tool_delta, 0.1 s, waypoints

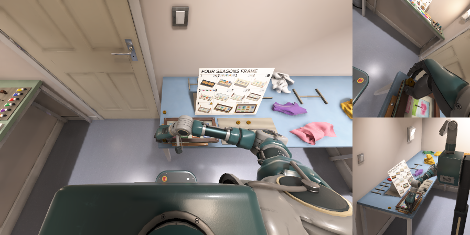R -70 663 204, 0 100 1, -100 0 8, 28, tips 14 25 124, 24 68 126, 6 69 125, -9 39 65, -22 39 59. Base. Head 0 62. Camera 1495, 0 88 47, 100 0 0

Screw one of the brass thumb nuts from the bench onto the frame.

R500500504500501501497t501502500i500496500m500497500r500500500l500500500 B500500500 E498499
